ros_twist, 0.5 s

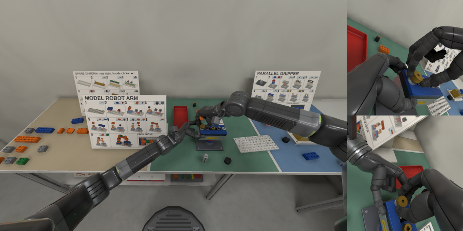R 478 -145 992, 0 -1 -100, 71 70 0, 19, tips 15 26 125, 24 59 126, 6 60 126, -10 40 66, -21 39 59. L 477 -148 953, 0 -98 -21, -100 0 0, 53, tips 15 -12 124, 24 -80 125, 6 -80 126, -10 -42 56, -22 -42 51. Base. Head 0 45. Camera 75 -1 1469, 71 0 -71, 0 -100 0

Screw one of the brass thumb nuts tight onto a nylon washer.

right_twist: {linear: {x: 0.000, y: 0.001, z: -0.002}, angular: {x: 0.00, y: 0.01, z: -1.16}}
right_gripper: {position: 0.002}
right_thumb: {thumb_x: 0.001, thumb_y: 0.024, thumb_z: -0.006}
right_index: {index_x: -0.002, index_y: -0.012, index_z: -0.005}
right_middle: {middle_x: 0.000, middle_y: -0.008, middle_z: -0.005}
right_ring: {ring_x: 0.000, ring_y: 0.000, ring_z: -0.012}
right_little: {little_x: 0.002, little_y: 0.001, little_z: -0.008}
left_twist: {linear: {x: 0.001, y: 0.000, z: 0.000}, angular: {x: 0.00, y: 0.00, z: 0.00}}
left_gripper: {position: 0.038}
left_thumb: {thumb_x: 0.000, thumb_y: 0.000, thumb_z: 0.000}
left_index: {index_x: 0.000, index_y: 0.000, index_z: 0.000}
left_middle: {middle_x: 0.000, middle_y: 0.000, middle_z: 0.000}
left_ring: {ring_x: 0.000, ring_y: 0.000, ring_z: 0.000}
left_little: {little_x: 0.000, little_y: 0.000, little_z: 0.000}
cmd_vel: {linear: {x: 0.000, y: 0.000}, angular: {z: 0.000}}
head: {pan: 0.00, tilt: 0.00}
